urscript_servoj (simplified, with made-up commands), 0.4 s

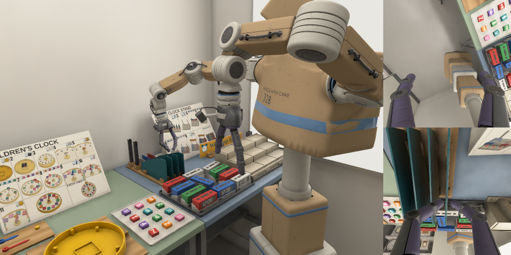R joints 92 47 -131 50 -65 45 -109, 379 -480 136, -15 31 -94, -91 -42 0, 14, tips 0 -15 146, 0 15 147. L joints 118 23 -101 105 -83 25 -99, 368 180 338, 0 0 -100, 0 -100 0, 126, tips 0 75 146, 0 -74 147. Torso joints 666. Base. Camera 665 818 636, -28 -92 -29, -95 30 -3
right: servoj([1.5979, 0.8187, -2.2943, 0.8684, -1.1290, 0.7798, -1.9073])
right: rq_move(227)
right: set_thumb([0.000, -0.015, 0.146])
right: set_index([0.000, 0.015, 0.147])
left: servoj([2.0663, 0.3928, -1.7619, 1.8330, -1.4564, 0.4381, -1.7195])
left: rq_move(0)
left: set_thumb([0.000, 0.075, 0.146])
left: set_index([0.000, -0.074, 0.147])
set_torso([0.666])
set_base([0.000, 0.000, 0.0000])

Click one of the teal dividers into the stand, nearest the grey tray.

right: servoj([1.5146, 0.7827, -2.2603, 0.7753, -1.1222, 0.7951, -1.9430])
right: set_thumb([0.000, -0.016, 0.146])
left: servoj([2.0664, 0.3931, -1.7616, 1.8340, -1.4565, 0.4382, -1.7189])
set_base([0.000, 0.000, 0.0004])
